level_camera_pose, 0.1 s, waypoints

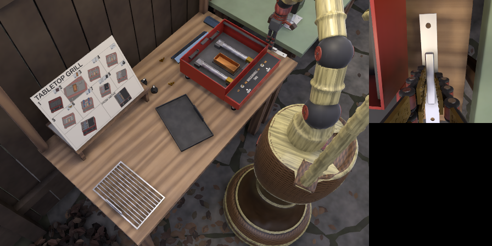R 444 1322 1233, -6 100 -6, 60 8 80, 13. Base. Camera 2218, 0 87 50, 100 0 0
R611830558494600494560508580013 B500500500

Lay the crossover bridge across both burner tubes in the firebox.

R608808558494600493560509580001 B500499500
